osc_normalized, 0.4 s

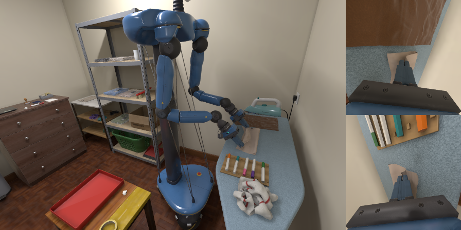R 459 -121 910, 71 0 -71, -71 -1 -71, 2. L 461 126 911, 71 -1 -71, 71 0 71, 2. Base. Camera 526 -964 1476, -48 78 -41, 86 50 -8

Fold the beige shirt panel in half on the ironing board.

[-0.008, -0.001, 0.001, 0.000, 0.000, 0.000, 0.76, -0.014, 0.001, 0.004, 0.011, -0.009, 0.000, 0.77, 0.000, 0.000, 0.000]
